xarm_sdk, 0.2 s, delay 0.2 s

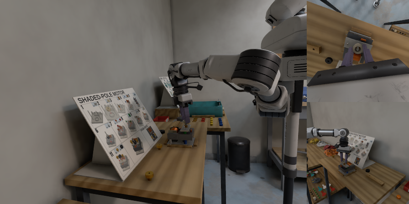R 586 27 110, -10 -7 -99, -51 86 0, 29. Base. Camera 470 806 304, 32 -94 -13, -95 -31 -7
arm.set_servo_cartesian([586.1, 27.5, 110.4, -179.8, -7.1, -149.6])
arm.set_gripper_position(222)
base.move(0.0, 0.0, 0.0)

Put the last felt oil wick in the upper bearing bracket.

arm.set_servo_cartesian([586.5, 27.2, 99.3, -180.0, -5.8, -149.6])
arm.set_gripper_position(197)
base.move(-0.1, 0.0, 0.0)
